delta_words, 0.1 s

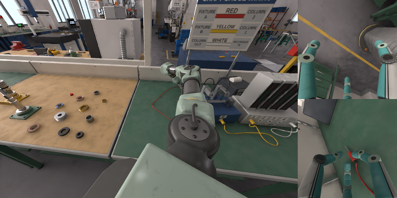R 315 455 723, 77 64 3, -64 77 -3, 27, tips 0 -21 147, 19 11 146, -19 11 147. L -502 293 -205, 0 100 0, 50 0 87, 142, tips 0 82 147, 71 -41 147, -71 -41 147. Base. Head -60 40. Camera 491, 0 64 76, 100 0 0

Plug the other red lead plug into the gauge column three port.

R right 4 down 14 tipaway 0 open 1t500499500i500501500m500500500 L right 0 tipaway 0 B500500500
